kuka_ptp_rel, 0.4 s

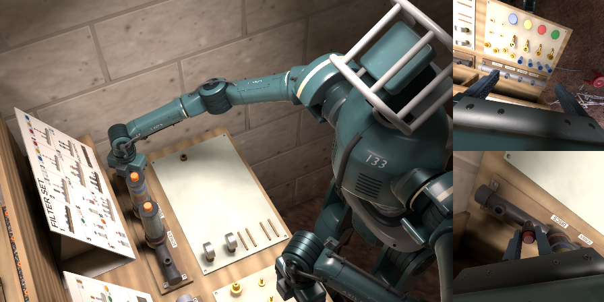R joints 61 44 -65 35 -105 76 127, 541 -502 99, 0 0 -100, -67 74 0, 27. L joints 113 50 -94 111 109 -97 62, 406 199 413, 0 0 -100, 0 100 0, 110. Torso joints 489. Base. Camera 721 586 1530, -27 -57 -78, -88 48 -5

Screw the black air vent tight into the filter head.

R: PTP_REL {A1 0.15, A2 -0.30, A3 -0.05, A4 -0.39, A5 -0.12, A6 0.10, A7 1.27}
R: GRIP(22.6)
